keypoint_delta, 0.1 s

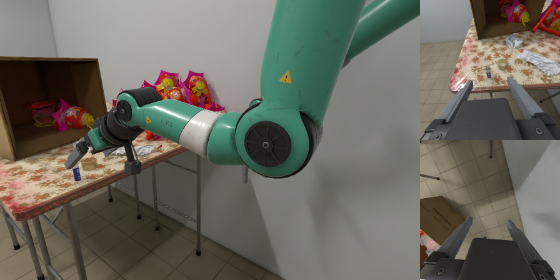R 166 380 718, 0 100 0, 87 0 49, 80. L -279 220 497, -67 59 45, 56 0 83, 80. Base. Camera 1059, 1 33 95, 100 -2 0

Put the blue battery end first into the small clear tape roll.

R500500500501500499501500499 L490497504493497498497496494 B500500500
